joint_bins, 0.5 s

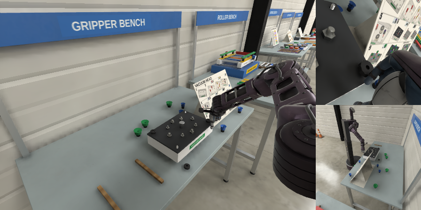R joints 75 127 -123 82 -125 37 -84, -28 -702 117, 0 0 -100, -34 -94 1, 19, tips 12 15 104, 13 57 104, 5 36 62, -8 34 55, -18 33 50. Torso joints 746. Base. Camera 319 1 635, -8 -88 -47, -99 11 -3

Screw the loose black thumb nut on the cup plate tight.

128 122 129 125 130 131 130 71 128 128 128 128 134 129 128 128 128 128 128 128 128 128 128 128 128 128 128
